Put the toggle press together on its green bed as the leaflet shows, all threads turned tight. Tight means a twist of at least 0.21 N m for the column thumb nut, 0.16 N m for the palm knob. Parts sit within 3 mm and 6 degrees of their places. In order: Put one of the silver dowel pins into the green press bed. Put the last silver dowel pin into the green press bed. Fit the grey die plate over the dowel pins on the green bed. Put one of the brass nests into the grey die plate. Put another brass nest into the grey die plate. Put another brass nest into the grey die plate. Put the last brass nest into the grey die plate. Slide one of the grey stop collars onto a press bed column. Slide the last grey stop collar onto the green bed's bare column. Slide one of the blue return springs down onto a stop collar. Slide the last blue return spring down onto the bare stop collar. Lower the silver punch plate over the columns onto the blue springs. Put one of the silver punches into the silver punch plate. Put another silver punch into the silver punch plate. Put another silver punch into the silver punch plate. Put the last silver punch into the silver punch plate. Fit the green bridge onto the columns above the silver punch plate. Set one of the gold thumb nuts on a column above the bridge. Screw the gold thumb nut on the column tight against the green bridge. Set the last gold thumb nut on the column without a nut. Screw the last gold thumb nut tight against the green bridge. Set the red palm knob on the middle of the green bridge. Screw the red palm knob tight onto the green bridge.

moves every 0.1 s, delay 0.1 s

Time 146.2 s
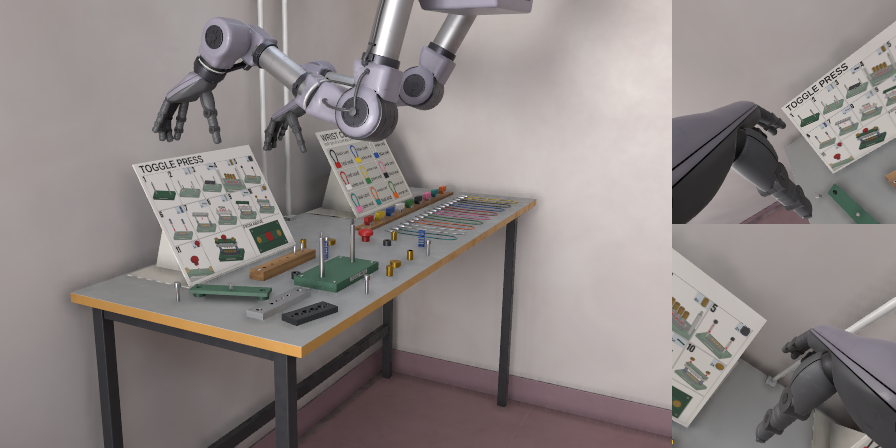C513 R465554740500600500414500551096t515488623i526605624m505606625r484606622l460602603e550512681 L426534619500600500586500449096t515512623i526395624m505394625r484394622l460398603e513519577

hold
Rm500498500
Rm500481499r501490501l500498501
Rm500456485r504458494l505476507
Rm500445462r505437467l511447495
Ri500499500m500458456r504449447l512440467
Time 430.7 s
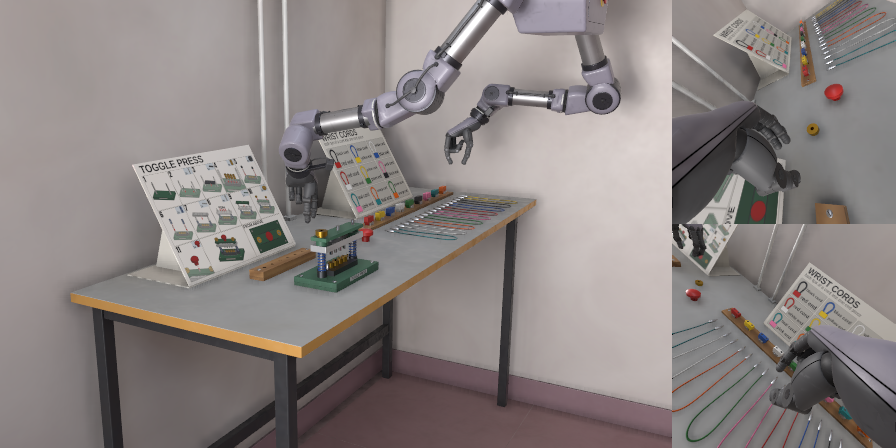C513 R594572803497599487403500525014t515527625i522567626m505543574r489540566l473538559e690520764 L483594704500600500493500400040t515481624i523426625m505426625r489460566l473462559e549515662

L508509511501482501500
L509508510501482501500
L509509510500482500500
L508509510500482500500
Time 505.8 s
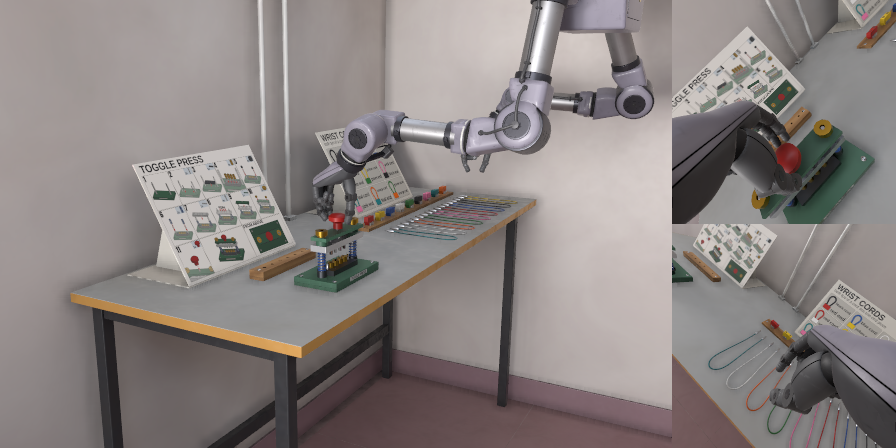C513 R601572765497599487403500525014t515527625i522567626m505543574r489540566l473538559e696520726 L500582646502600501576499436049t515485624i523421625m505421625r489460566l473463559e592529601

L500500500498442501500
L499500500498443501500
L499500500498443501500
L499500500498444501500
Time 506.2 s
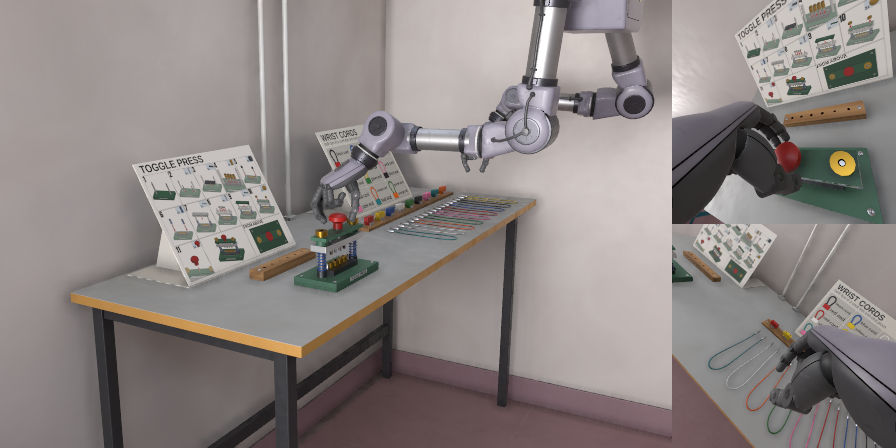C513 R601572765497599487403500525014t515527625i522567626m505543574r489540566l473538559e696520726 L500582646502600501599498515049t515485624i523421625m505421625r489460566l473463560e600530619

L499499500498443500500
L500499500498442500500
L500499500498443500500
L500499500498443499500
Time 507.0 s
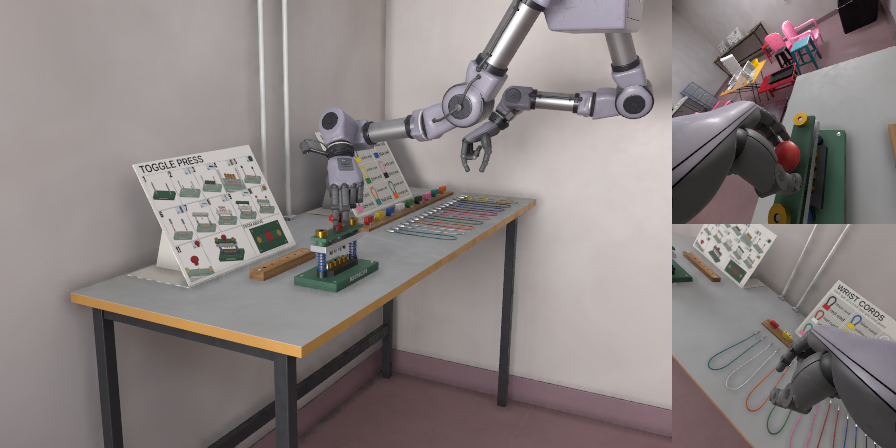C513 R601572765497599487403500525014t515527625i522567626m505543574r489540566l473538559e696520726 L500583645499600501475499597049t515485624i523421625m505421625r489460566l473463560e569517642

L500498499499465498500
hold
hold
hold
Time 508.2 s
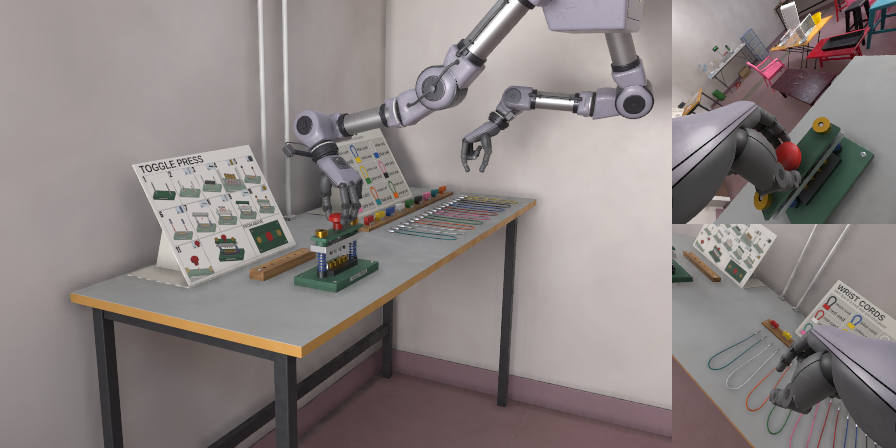C513 R601572765497599487403500525014t515527625i522567626m505543574r489540566l473538559e696520726 L500582645500600500435501576040t515481625i523427625m505427625r489460566l473463560e557510643

L500500500500511500500t501487497i500506499m500505498r500500497
L501500499500520500500t501486497i499508499m500507498r500500497l500500498
L500500499500535500500t501485497l500500498
L500500500500548501500t501483496i499509498m500508498r500500497l500500498
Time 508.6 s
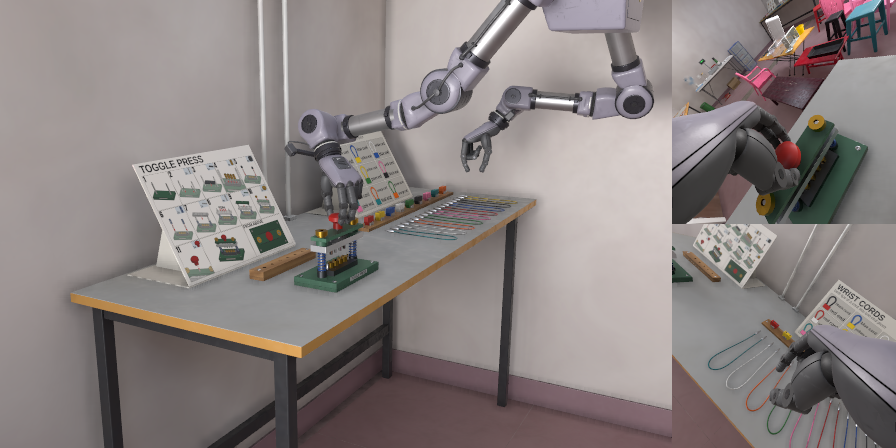C513 R601572765497599487403500525014t515527625i522567626m505543574r489540566l473538559e696520726 L500582645500600500449500586036t515479624i523428625m505428625r489460562l473463556e561512643

L500500500500556501500r500499497l500500498
L500500500500557500500i499508498m500507498l500499498
L499500500500557500500t501484497r500499497l500499498
L499500500500556501500
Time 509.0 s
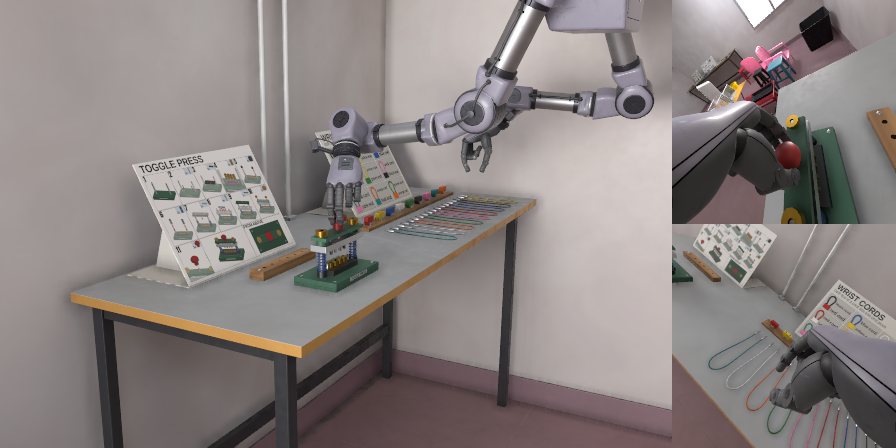C513 R601572765497599487403500525014t515527625i522567626m505543574r489540566l473538559e696520726 L500582645501600500522500597035t515478624i523428625m505428625r488459559l473462554e580523639

L500500500501557501500
L500500500501557501500i500507499r500499499l500499499
L499500500501558501500
L499500501501558501500t501485497m500506499r500498499l500499499
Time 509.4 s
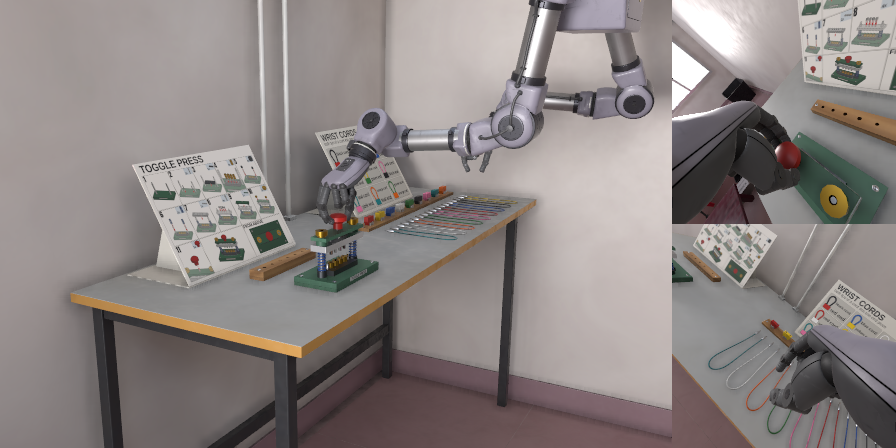C513 R601572765497599487403500525014t515527625i522567626m505543574r489540566l473538559e696520726 L500582646502600500587499550035t515479624i523428625m505428625r488459556l473461552e597529627

L499500501501556501500i500506499l500499499
L500500501501557501500t501486497m500505499
L500500501501556500500
L500500501502557500500t501487497i500505499
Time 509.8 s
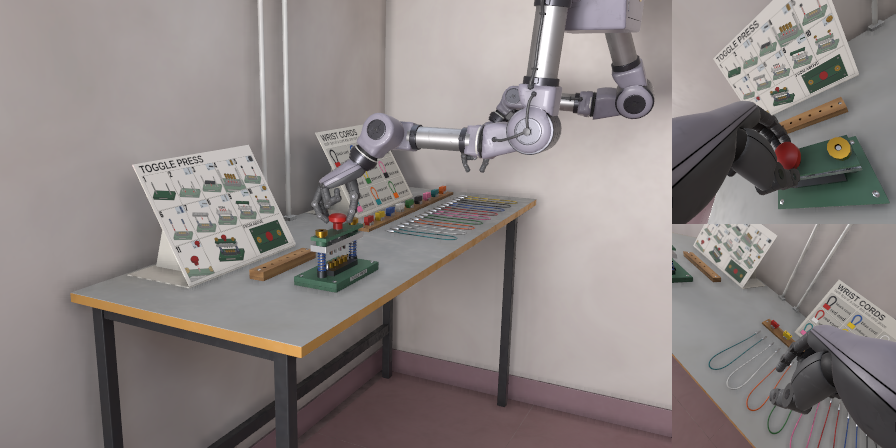C513 R601572765497599487403500525014t515527625i522567626m505543574r489540566l473538559e696520726 L501582646500600498595499469036t515479624i523428625m505429625r488457555l472460551e599530610

L500500501502557499500
L500500501502556499500m500504499
L500500501501556499500t501486497i500506499m500505499
L500500501501557499500t501484497
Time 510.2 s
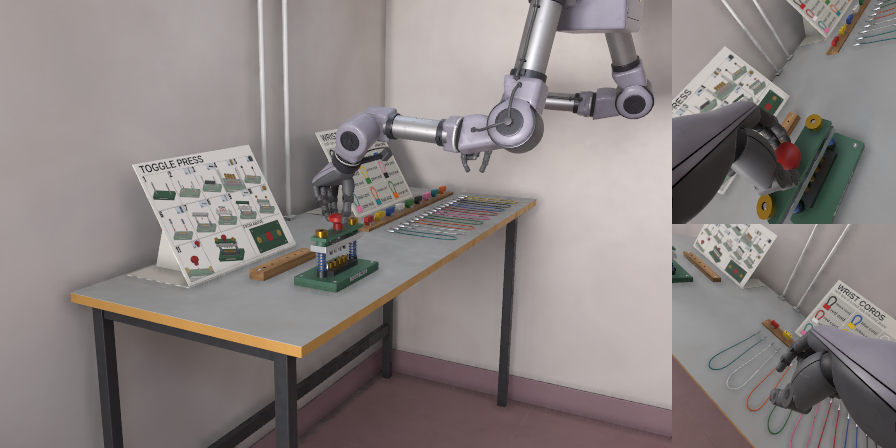C513 R601572765497599487403500525014t515527625i522567626m505543574r489540566l473538559e696520726 L501582646500600498541499409036t515479624i523428625m505429625r488457555l472460551e584526596

L500500501501557498500t501483497i500507499m500506499
L500500501501556498500
L500500501501557499500t501484497
L500500501500556499500
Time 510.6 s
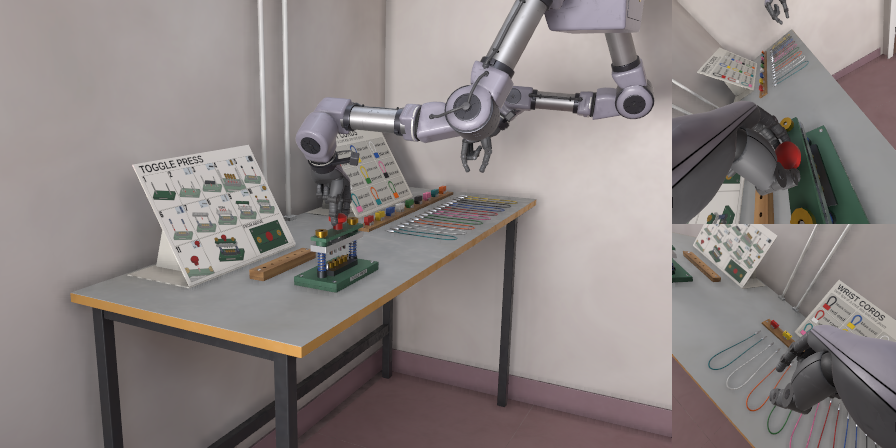C513 R601572765497599487403500525014t515527625i522567626m505543574r489540566l473538559e696520726 L501582645499600499460499408035t515479624i523428625m505429625r488457555l472460551e564520604

L500500501499557499500t500487497i500506499m500505498
L501500501499558499500t500488498
L501500501499558499500t500489498m500504499
L501500501499553499500t500488498m500505499
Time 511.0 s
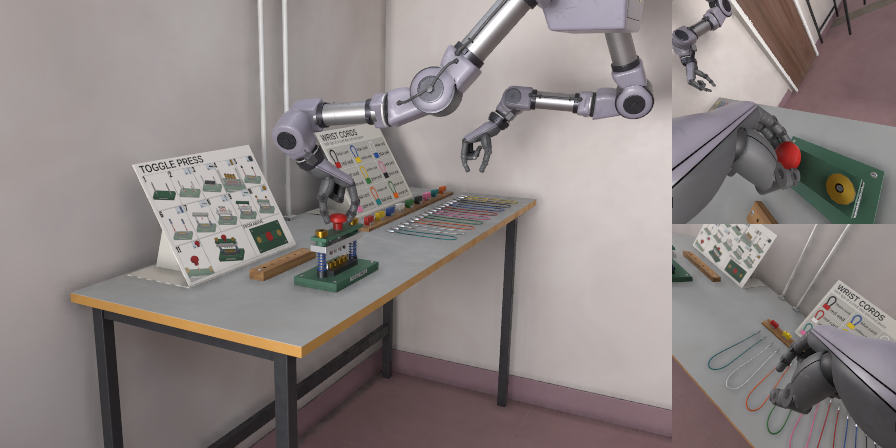C513 R601572765497599487403500525014t515527625i522567626m505543574r489540566l473538559e696520726 L500582645499600501405499468036t515479624i523428625m505428625r488457555l472460551e550510625

L501499501499535499500
hold
L501500501499502500500
hold
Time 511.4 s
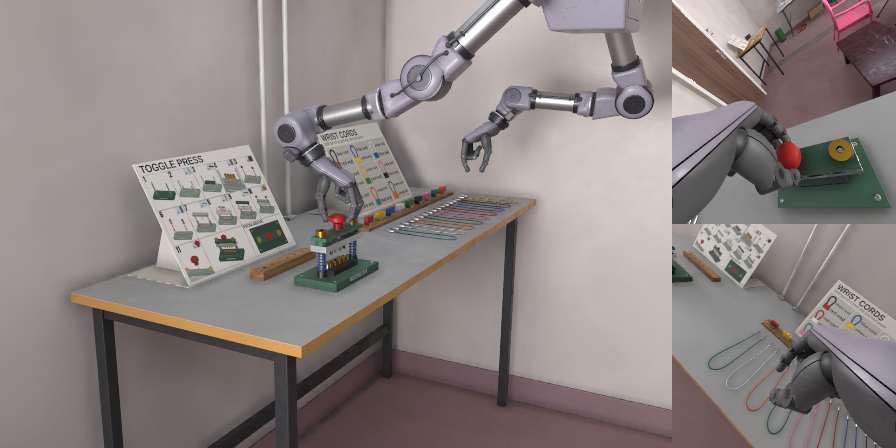C513 R601572765497599487403500525014t515527625i522567626m505543574r489540566l473538559e696520726 L501582645500600501402500518036t515479625i523428625m505429625r488457555l472460551e548505636

hold
L501500501500498500500t500491498i500503499m500503499
L501500501500495500500t500497500i500501500m500501500
L501500501500487500500t500501500i500499500m500499500
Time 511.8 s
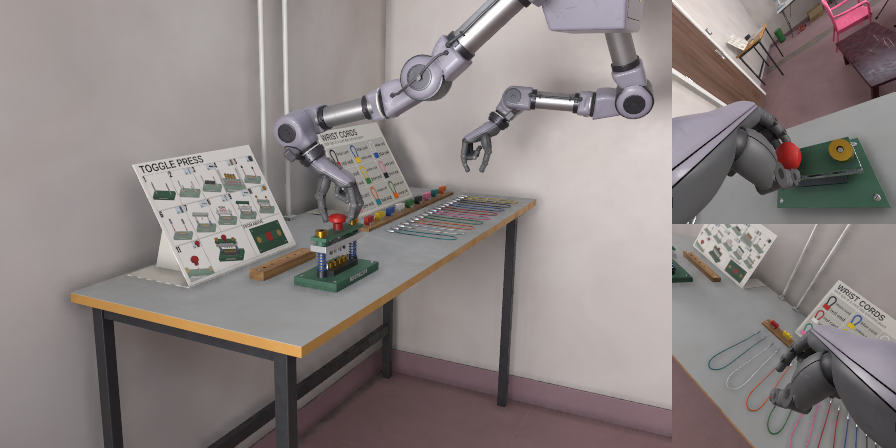C513 R601572765497599487403500525014t515527625i522567626m505543574r489540566l473538559e696520726 L500582645500600500402500518036t515479625i523428625m505429625r488457555l472460551e548505637

L500500501500478500500
L500501500500463500500i500499500m500499500
L500501499500450500500t501500500i500499500m500498500
L501500499501444499500t500503500i500497500m500496500
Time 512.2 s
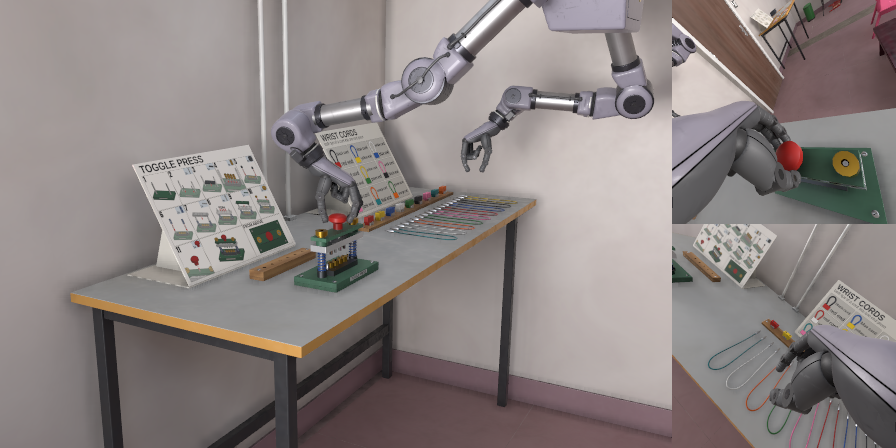C513 R601572765497599487403500525014t515527625i522567626m505543574r489540566l473538559e696520726 L501582646499600500400499494039t515481625i523427625m505428625r488457555l472460551e548508631

L501500500501443500500t500506500i501495500m500494500r500501503l500501502
L500500500501442500500t500504500r500501505l501502505
L500500500502442500500r500501505l501502506
L500499500502442500500r500501505l500501505
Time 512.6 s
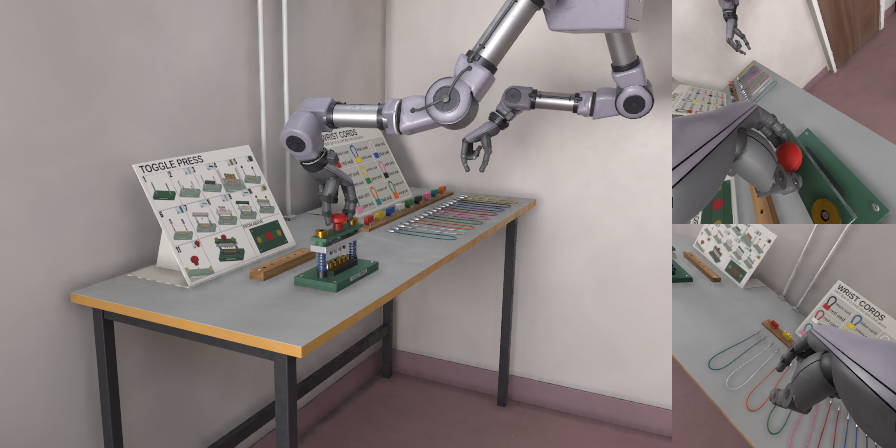C513 R601572765497599487403500525014t515527625i522567626m505543574r489540566l473538559e696520726 L501583646500600498444498417049t515486625i523422625m505422625r488458558l473461553e560518610

L500499501501443501500r500501505l500500504
L500500501501442501500t500499500r500501504
L500500500501443501500r500501503
L500500500501443501500
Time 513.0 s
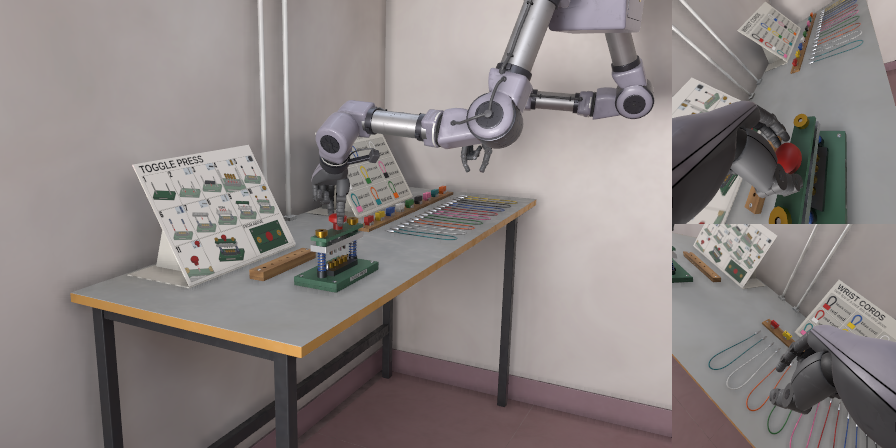C513 R601572765497599487403500525014t515527625i522567626m505543574r489540566l473538559e696520726 L501582646501600499524498403050t515486625i523421625m505421625r489459564l473462559e579525596

L499500500500443502500r500501501
L499500501500443502500
L499499501500443501500
L500499500499442501500
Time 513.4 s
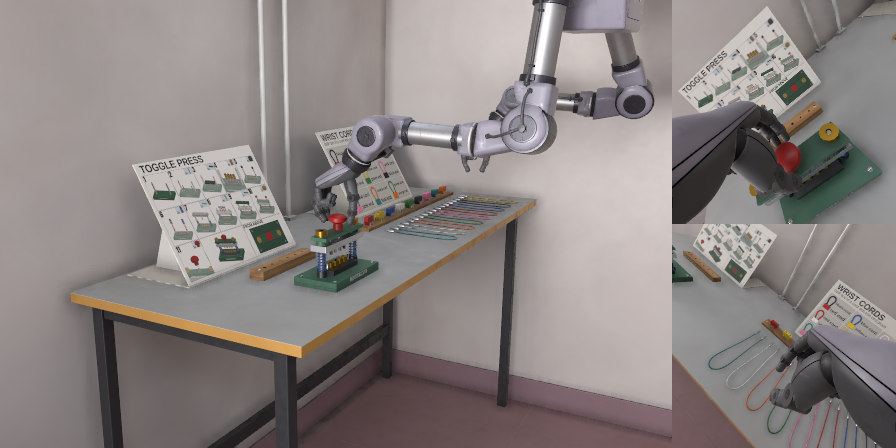C513 R601572765497599487403500525014t515527625i522567626m505543574r489540566l473538559e696520726 L500583646501600500583499444049t515485625i523421625m505421625r489460566l473462559e596530605

L499500500498442501500
L499500501498443501500
L499499501498444501500
L499499500499443500500
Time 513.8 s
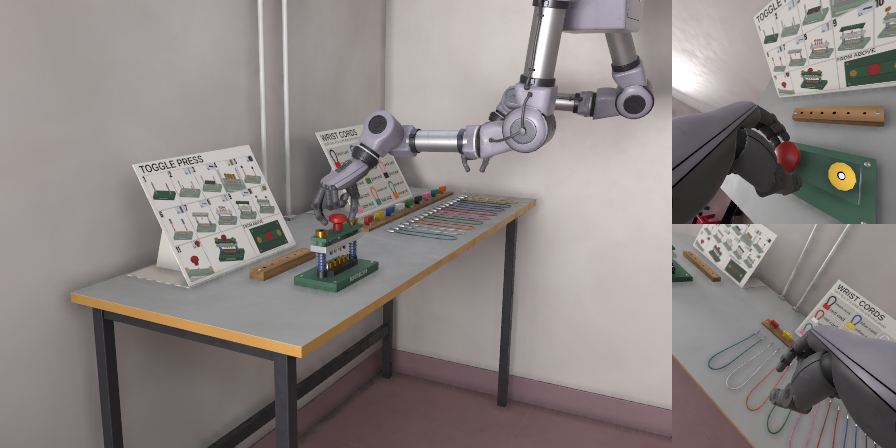C513 R601572765497599487403500525014t515527625i522567626m505543574r489540566l473538559e696520726 L500583646501600501597499525049t515485625i523421625m505421625r489460566l473462559e599530623

L499499500499443500500
L499499500498442500500
L500499500498443499500
L500499499499441499500
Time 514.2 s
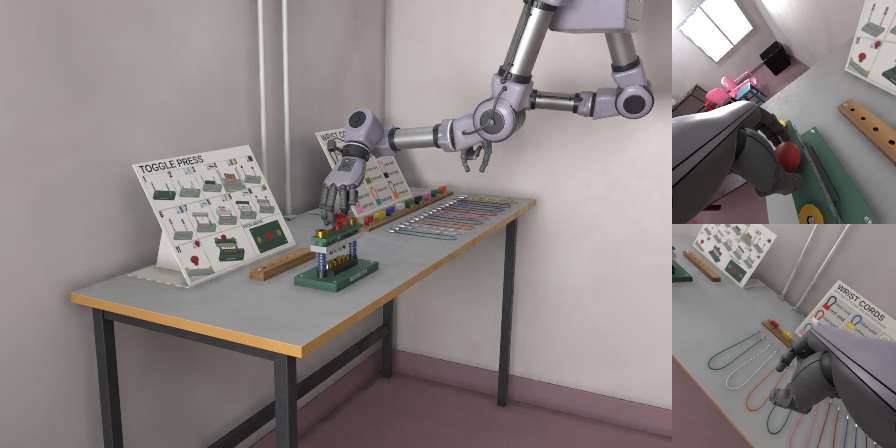C513 R601572765497599487403500525014t515527625i522567626m505543574r489540566l473538559e696520726 L500583646500600501538499592049t515485625i523421625m505421625r489460566l473462559e585525636

L499498499499443499500
L500498499499442499500
L500498500500446499500
L501498499500465499500
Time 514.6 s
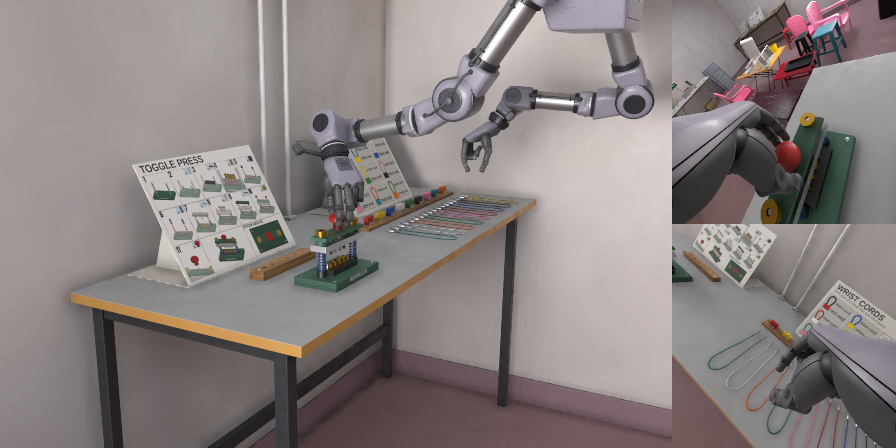C513 R601572765497599487403500525014t515527625i522567626m505543574r489540566l473538559e696520726 L500583645499600500456499590049t515485625i523421625m505421625r489460566l473462559e564514643

hold
hold
L500500501500500499500
hold
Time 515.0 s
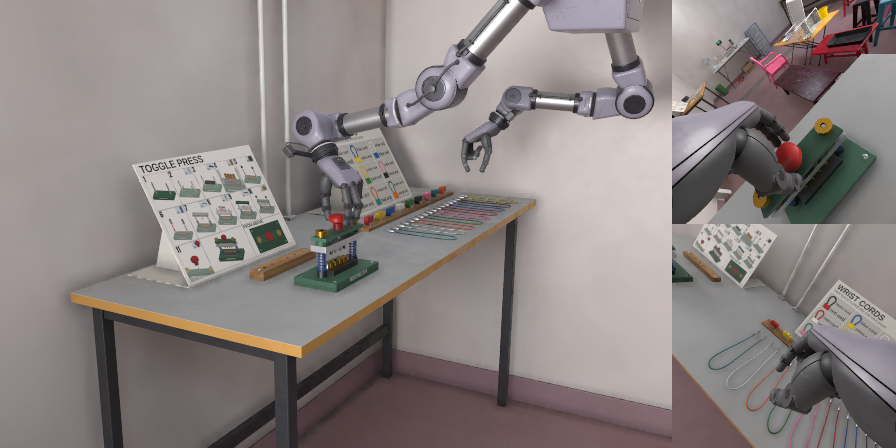C513 R601572765497599487403500525014t515527625i522567626m505543574r489540566l473538559e696520726 L501582645500600500431500573049t515485625i523421625m505421625r489460566l473462559e557510642

L499500500
hold
Lt500498500i500502500m500501500
L500500500500501500500t500495500i500505500m500505500
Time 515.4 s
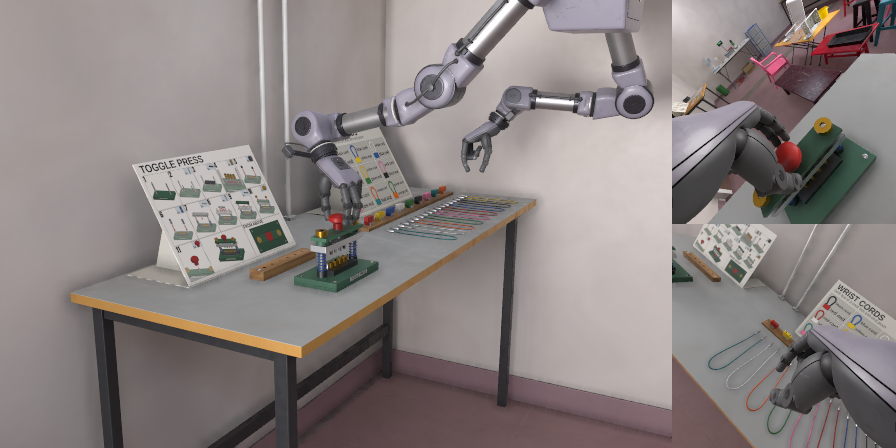C513 R601572765497599487403500525014t515527625i522567626m505543574r489540566l473538559e696520726 L501582645500600500431500573049t515485625i523421625m505421625r489460566l473462559e556509643

L500500500500502500500t500495500
L500500500500502500500t500495500i500505500m500505500
L500500500500502500500t500499500i500501500m500499500
L500500500500503500500t500495499i500501500m500501500r500500499
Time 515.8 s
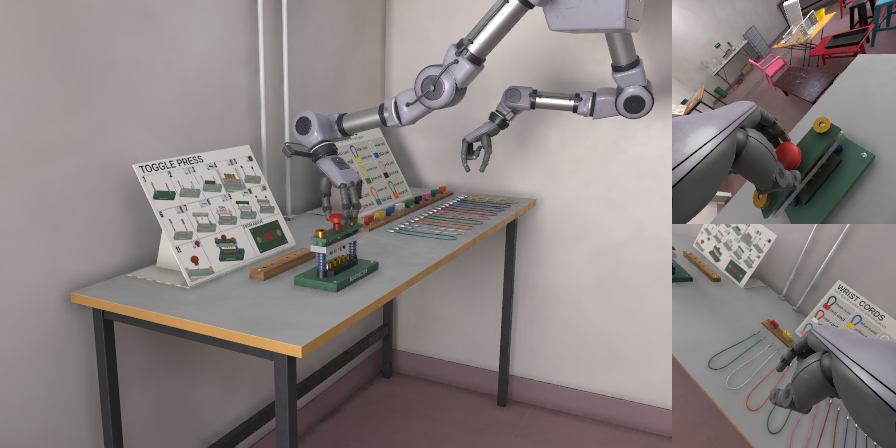C513 R601572765497599487403500525014t515527625i522567626m505543574r489540566l473538559e696520726 L500582645500600500433500574039t515481625i523427625m505427625r489460566l473462559e556510643

L500500500500503500500t501489498i500504499m500504499r500500497l500500498
L500500500500503500500t501483496i499507499m500508498
L501500500500505500500m500506498r500500497l500500497
L501500500500511500500t501483496i499509498m500508498r500500497
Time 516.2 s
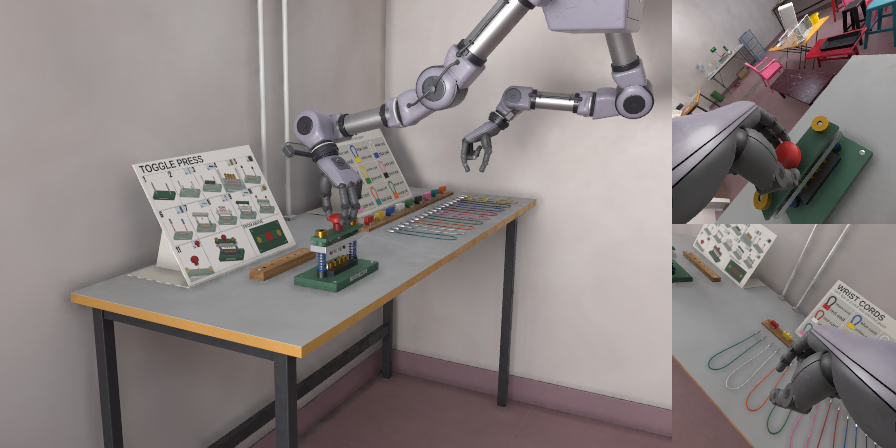C513 R601572765497599487403500525014t515527625i522567626m505543574r489540566l473538559e696520726 L500582645500600500437500577036t516478624i523427625m505428625r489460563l473462558e557510643

L500500499500520500500l500500498
L500500499500536500500r500500497l500500498
L500500500500549501500r500499497l500500498
L500500500500555501500
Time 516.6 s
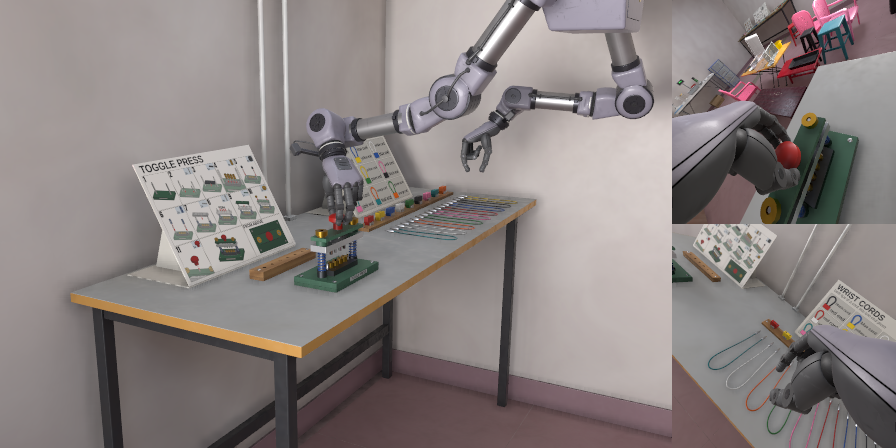C513 R601572765497599487403500525014t515527625i522567626m505543574r489540566l473538559e696520726 L500582645501600500471500596035t515478624i523428625m505428625r489460560l473462555e564515643

L499500500500557501500m500507498r500499498l500499498
L499500500500556501500
L499500500500557501500i499508499r500499498l500499498
L499500500500557501500
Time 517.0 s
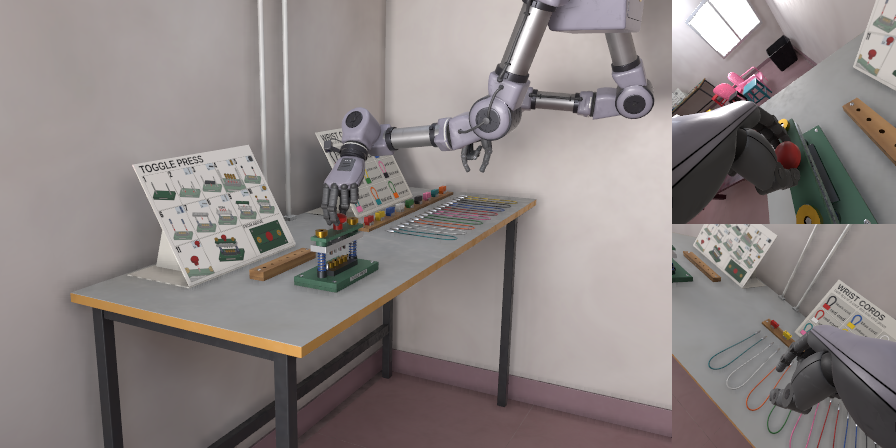C513 R601572765497599487403500525014t515527625i522567626m505543574r489540566l473538559e696520726 L500583646501600500551499586035t515478624i523428625m505428625r488459557l473461553e585525636

L499500500500556501500
L499500500501556501500t501484497i499507499r500499499l500499499
L499500500501556501500t501485497m500506499
L499500501501556501500
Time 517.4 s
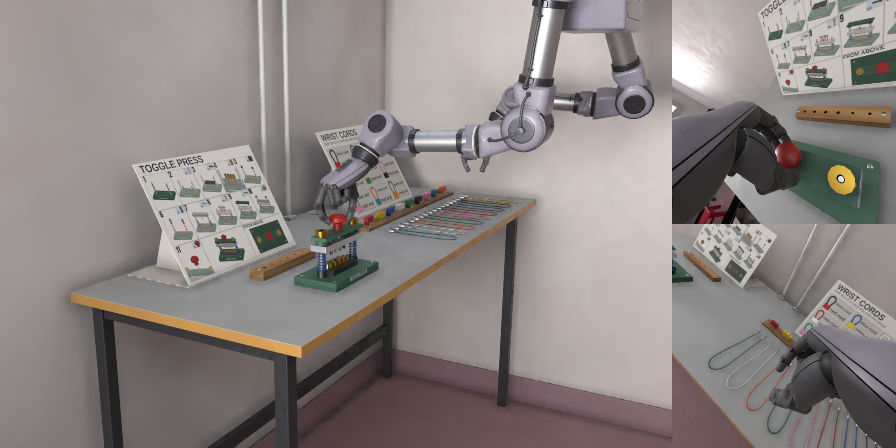C513 R601572765497599487403500525014t515527625i522567626m505543574r489540566l473538559e696520726 L500583646501600499598499520035t515479624i523428625m505428625r488457556l472460551e599530623

L499500501502556500500t500486497i500506499m500505499
L499500501502556500500t500487498i500505499m500504499
L500500501501556500500t500488498
L500500501501557499500
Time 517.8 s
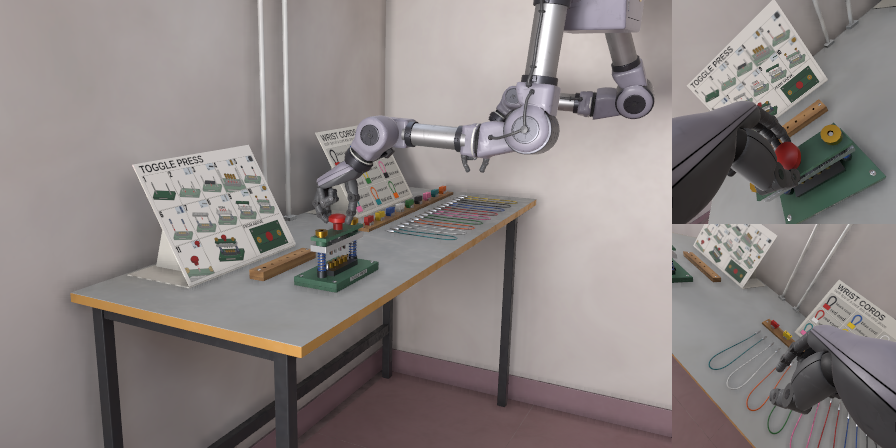C513 R601572765497599487403500525014t515527625i522567626m505543574r489540566l473538559e696520726 L501583646500600499581499441036t515479624i523428625m505428625r488457555l472460551e596530605

L500500501501557498500t501488498i500504499m500503499
L500500501502557498500
L500500501502556499500
L500500501501557499500t501487497m500504499
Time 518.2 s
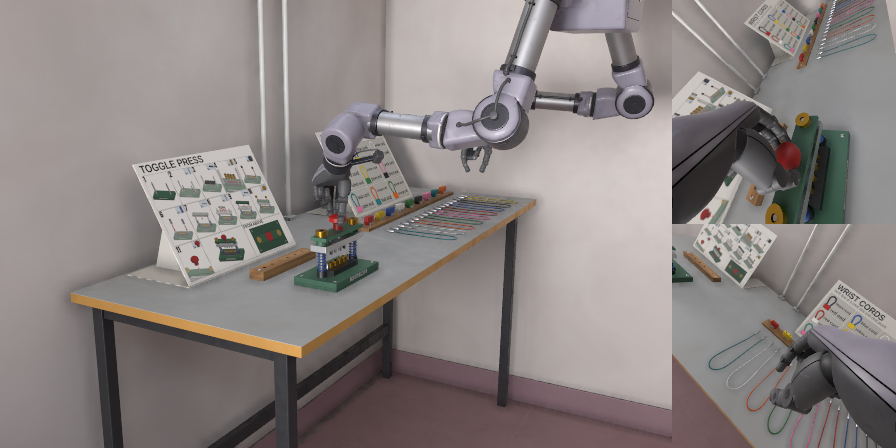C513 R601572765497599487403500525014t515527625i522567626m505543574r489540566l473538559e696520726 L501583645499600499511499401036t515479624i523428625m505428625r488457555l472460551e579525596

L500500501501557498500t501486497i500505499
L500500501500558498500i500506499m500505499
L500500501500558498500t500485497i500507499m500506499
L501500501500557499500t500484497i499508499
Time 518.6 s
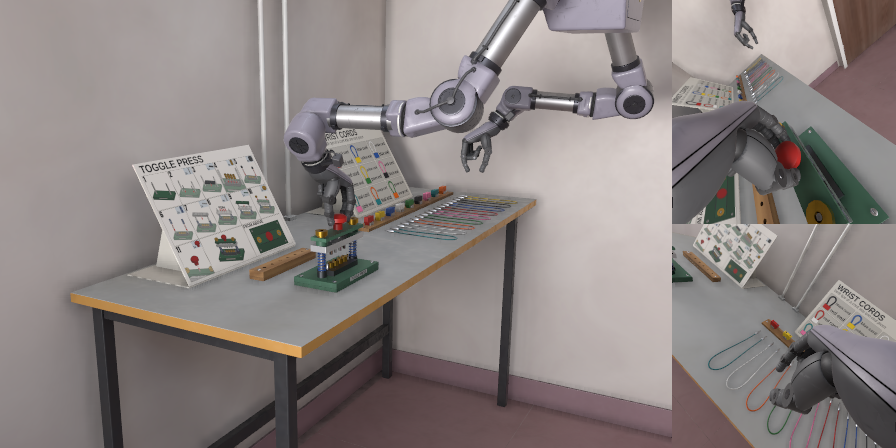C513 R601572765497599487403500525014t515527625i522567626m505543574r489540566l473538559e696520726 L500583645499600500434499425036t516478624i523428625m505428625r488457555l472460551e560518609

L501499501499557499500
L501500501499556499500m500507498
L501500501499553499500t500486497m500506498
L501499501499535499500t500487497i500507498
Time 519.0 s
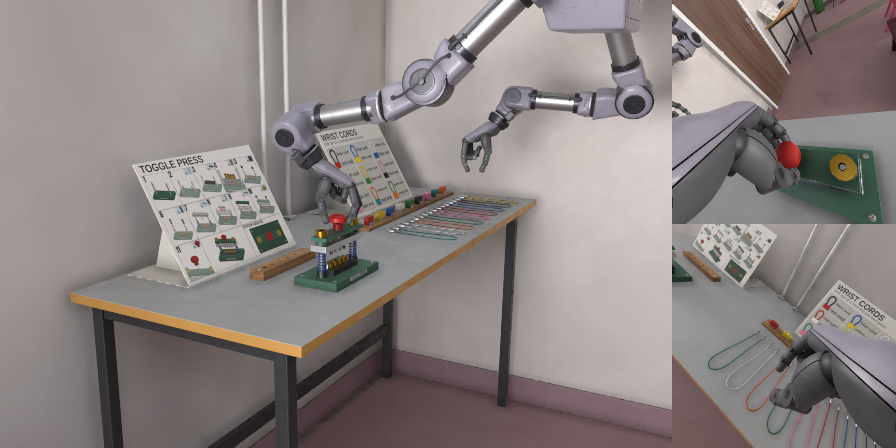C513 R601572765497599487403500525014t515527625i522567626m505543574r489540566l473538559e696520726 L500583645500600501400500497035t516478624i523428625m505428625r488457555l472460551e548508630

Lt500489498i500506499m500505499
Lm500504499
L501499501499500500500
hold
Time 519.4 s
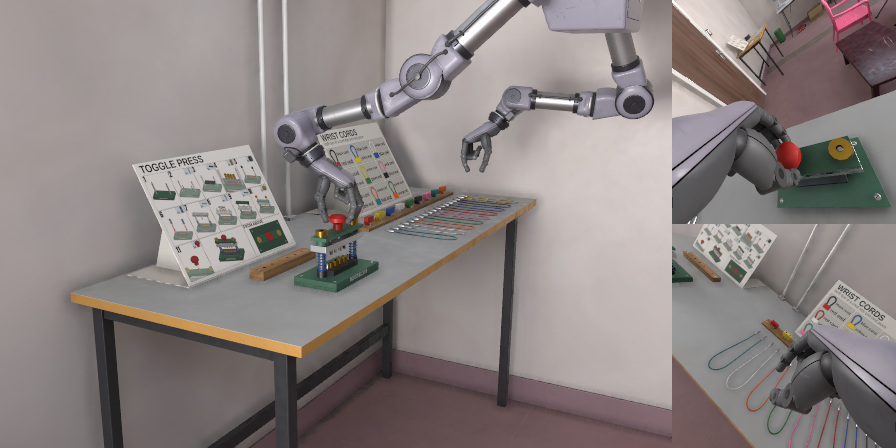C513 R601572765497599487403500525014t515527625i522567626m505543574r489540566l473538559e696520726 L500583645500600501402500518036t516479624i523428625m505428625r488457555l472460551e547505637

L501500500
Lt500491498i500504499m500503499
L501500500500498500500t500497500i500501500m500501500
L501500500500495500500t500501500i500499500m500499500
L500500500500487500500
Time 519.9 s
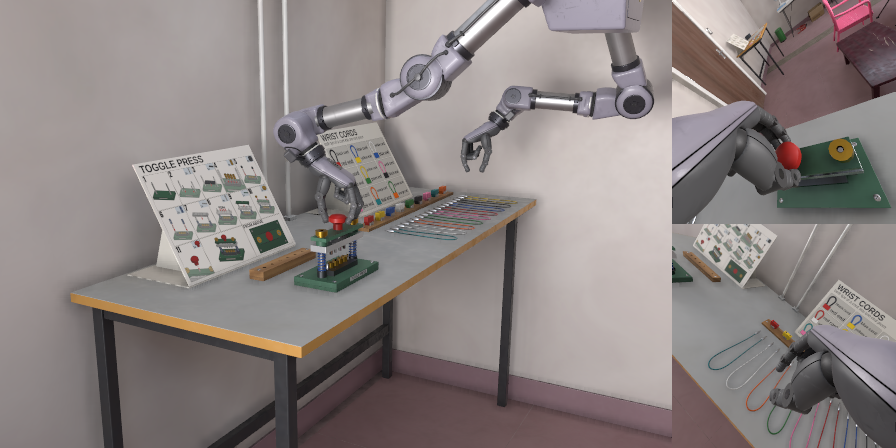C513 R601572765497599487403500525014t515527625i522567626m505543574r489540566l473538559e696520726 L501583645500600500401500516037t515480625i523428625m505428625r488457555l472460551e548505637

L500500501500478500500i500499500m500499500
L500500500500463500500t501500500i500499500m500498500
L500500500500450500500t500503500i500497500m500496500
L501500499501444500500t500506500i501494500m500495500r500501503l500501502
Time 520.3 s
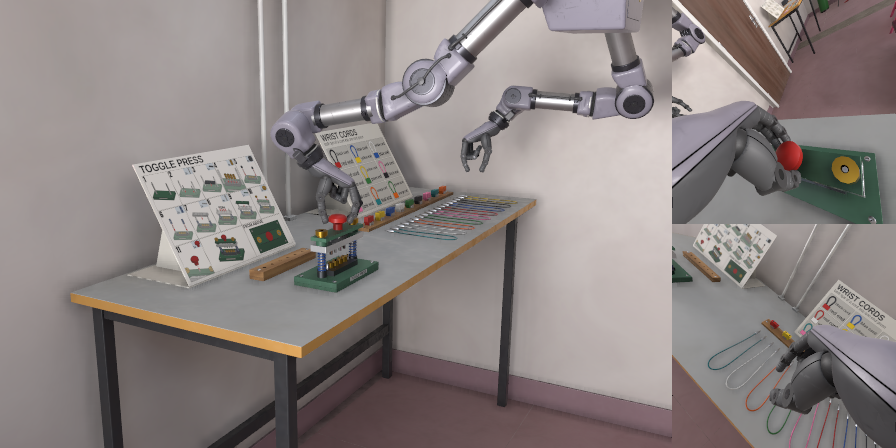C513 R601572765497599487403500525014t515527625i522567626m505543574r489540566l473538559e696520726 L500583646499600499403499475040t515482625i523426625m505426625r488457555l472460551e548508631

L501500500501442500500t500504500i500495500m500496500r500501505l501502505
L501500500501443500500t500502500r500501506l501502506
L500500501502443500500m500499500r500501506l500501505
L500500501502443500500r500501505l500500503
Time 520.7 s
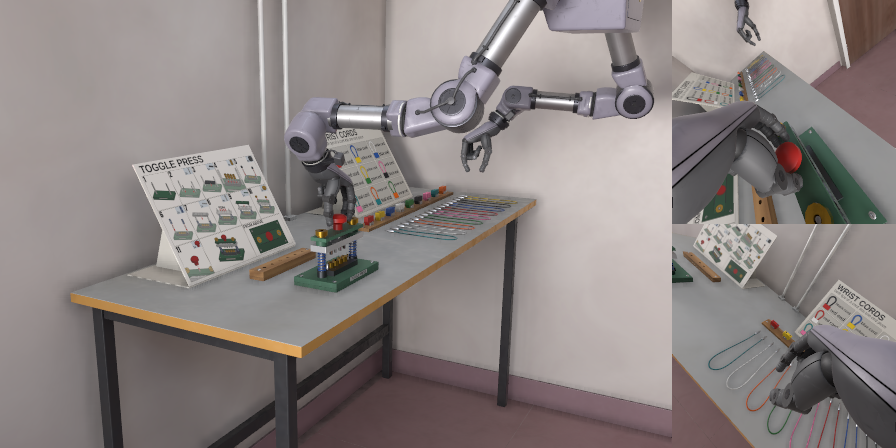C513 R601572765497599487403500525014t515527625i522567626m505543574r489540566l473538559e696520726 L501583646500600498454498411049t515486625i523421625m505422625r488458561l473462556e560518609

L500500500501443501500r500501504l500500502
L500500500501443501500
L500500501501442501500
L499500501501443502500
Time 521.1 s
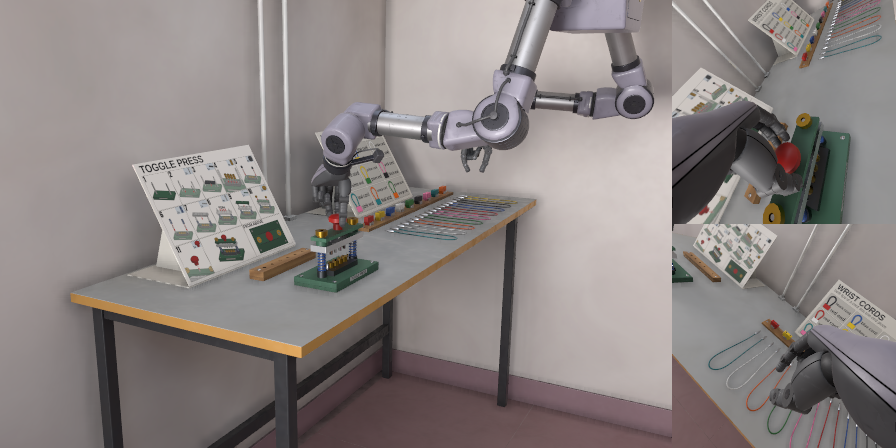C513 R601572765497599487403500525014t515527625i522567626m505543574r489540566l473538559e696520726 L501583646501600499525498403050t515486625i523421625m505421625r489460566l473462559e579525596

L499500501500442502500
L499500500500443501500
L498499500499442501500
L499499500499443501500
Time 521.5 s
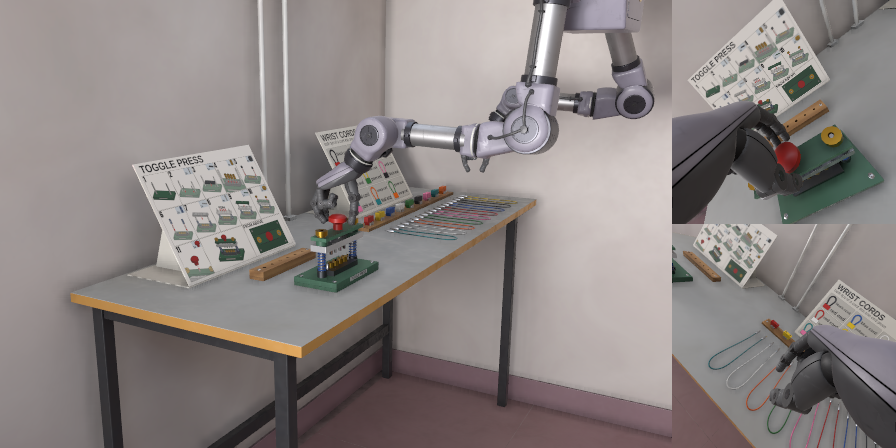C513 R601572765497599487403500525014t515527625i522567626m505543574r489540566l473538559e696520726 L500583646502600501593499462050t515486625i523421625m505421625r489460566l473462559e596530605

L500499501498443502500
L499500501498442501500
L499500501498443501500
L499499500498443500500
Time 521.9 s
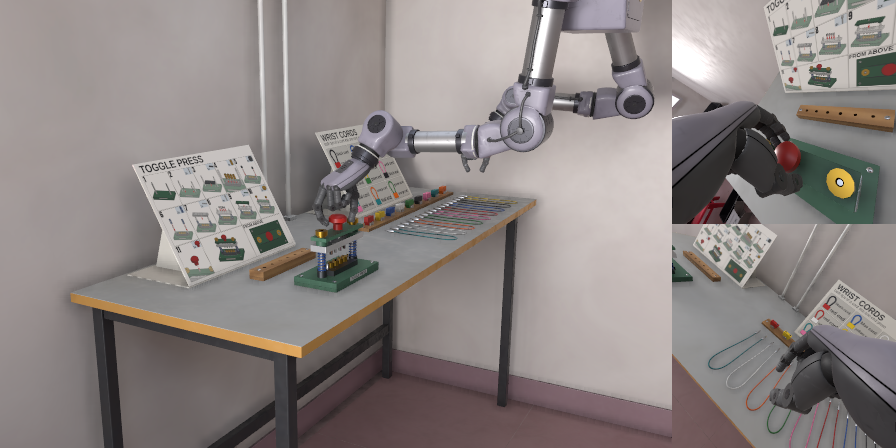C513 R601572765497599487403500525014t515527625i522567626m505543574r489540566l473538559e696520726 L500583646501600501589499545050t515486625i523421625m505421625r489460566l473462559e599530623

L499499500499444500500
L499499500499444500500
L500499500499443500500
L500498500499443499500
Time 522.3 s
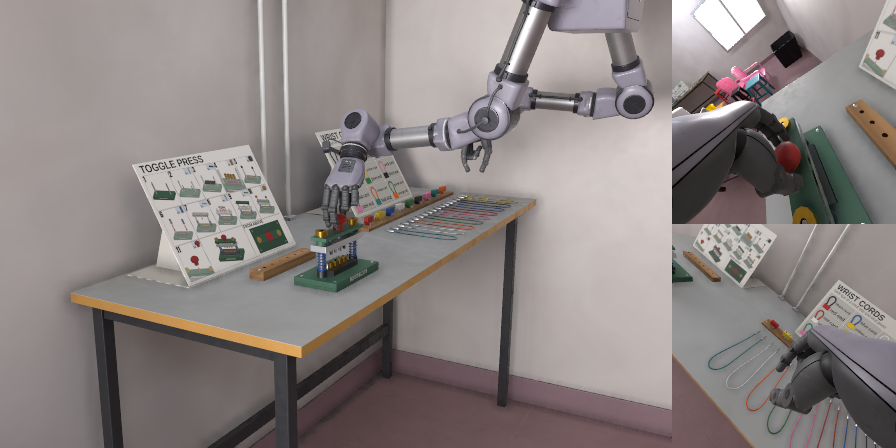C513 R601572765497599487403500525014t515527625i522567626m505543574r489540566l473538559e696520726 L500583645500600501528499596050t515486625i523421625m505421625r489460566l473462559e584525636

L500498500499442499500
L499498500499444498500
L500499500499447498500
L500498499499465499500
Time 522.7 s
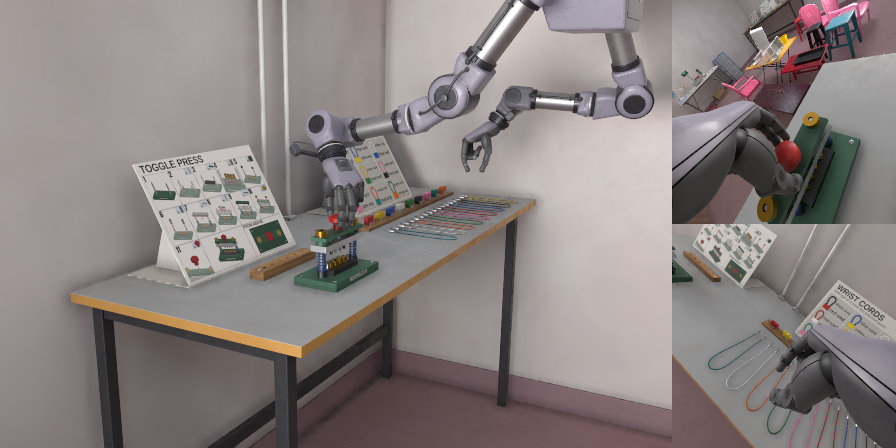C513 R601572765497599487403500525014t515527625i522567626m505543574r489540566l473538559e696520726 L500583645499600500448499585050t515486625i523421625m505421625r489460566l473462559e564514643

L501498499500486499500
hold
hold
hold
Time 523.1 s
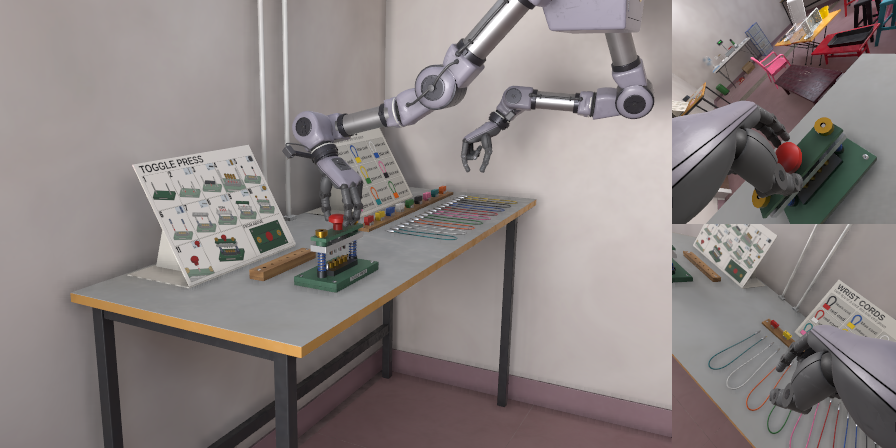C513 R601572765497599487403500525014t515527625i522567626m505543574r489540566l473538559e696520726 L501583645500600500431500572050t515486625i523421625m505421625r489460566l473462559e556510642

hold
L500500500500501500500t500496500i500503500m500503500
L500500500500502500500t500495500i500505500m500505500
L500500500500503500500t500495500m500505500
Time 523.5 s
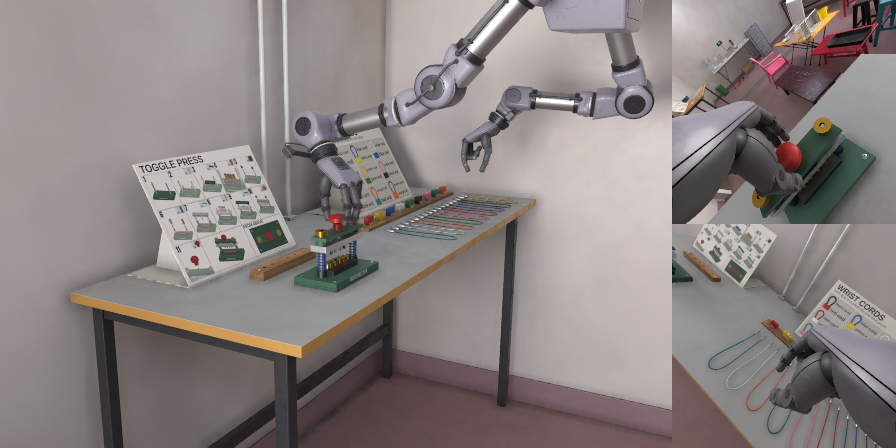C513 R601572765497599487403500525014t515527625i522567626m505543574r489540566l473538559e696520726 L500583645500600500432500573047t515484625i523422625m505423625r489460566l473462559e556509642

L500500501500503500500t500495500i500505500m500505500
L500500501500502500500t500499500i500501500m500501500
L500500500500502500500t500495499i500502500m500501500
L500500500500503500500t500489498i500504499m500504499r500500497l500500498
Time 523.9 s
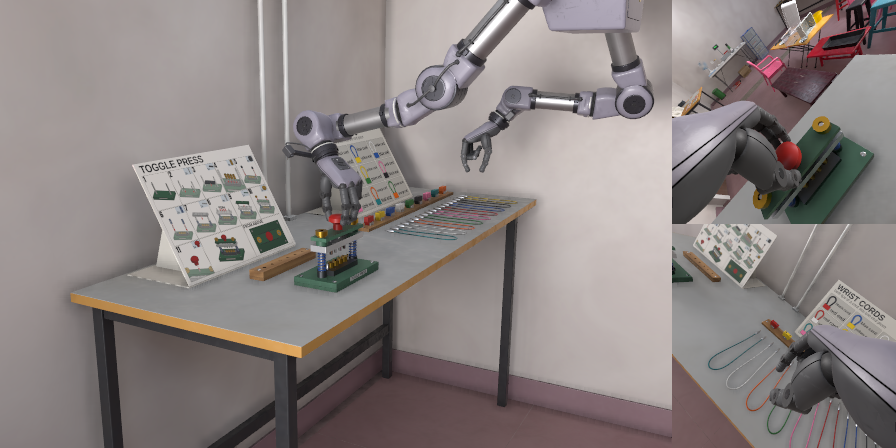C513 R601572765497599487403500525014t515527625i522567626m505543574r489540566l473538559e696520726 L500583645500600500434500575039t516481625i523426625m505427625r489460566l473462559e557510643

L500500500500506500500t501483496i499508498m500507497
L500500500500512500500r500500497l500500497
L500500499500520500500t500483496i499509498m500509497r500500497
L500500499500535500500l500500498
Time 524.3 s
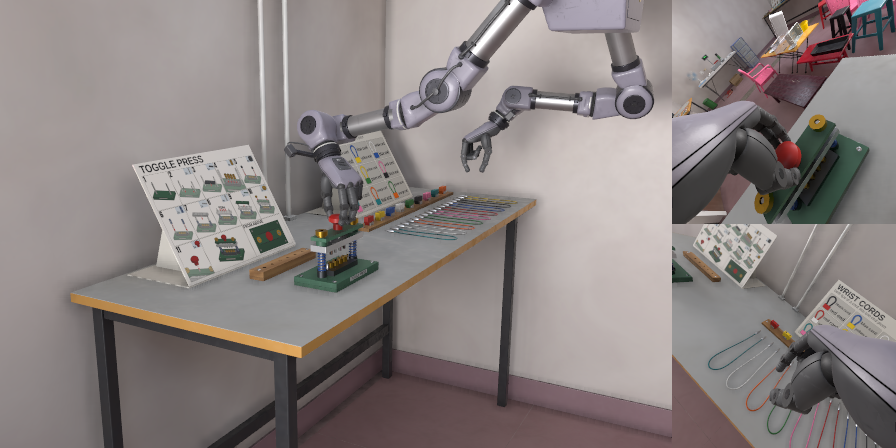C513 R601572765497599487403500525014t515527625i522567626m505543574r489540566l473538559e696520726 L500583645500600500445500584035t516478624i523428625m505428624r489460563l473462556e559511643

L500500500500548500500r500500497l500500498
L500500500500555501500m500508498r500499497l500500498
L500500500500557501500
L499500500500557501500t502484497r500499497l500499498
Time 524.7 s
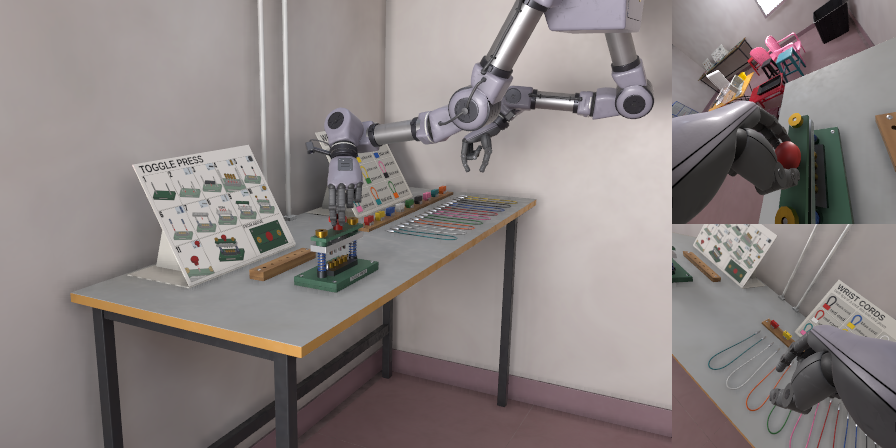C513 R601572765497599487403500525014t515527625i522567626m505543574r489540566l473538559e696520726 L500583646501600501501499600035t515478624i523428625m505428625r488459559l473462554e575520640

L499500500500558501500
L499500500500557501500
L499500500500557501500t501485497i499507499m500507498r500499499l500499499
L499500501501557501500t501486497m500506499l500499499
